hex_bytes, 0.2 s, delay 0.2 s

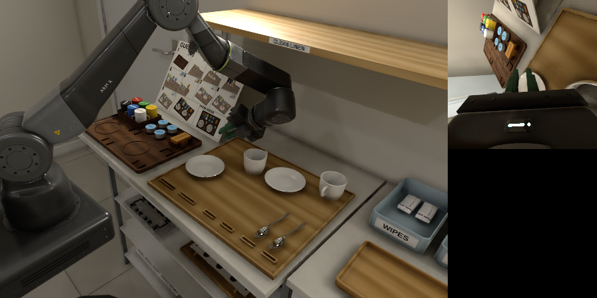R 23 486 890, -62 63 47, 72 69 3, 16. Base. Camera 1459, 2 52 85, 100 -4 0

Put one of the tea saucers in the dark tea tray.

67F8D379481D7E19C7DB2800800800
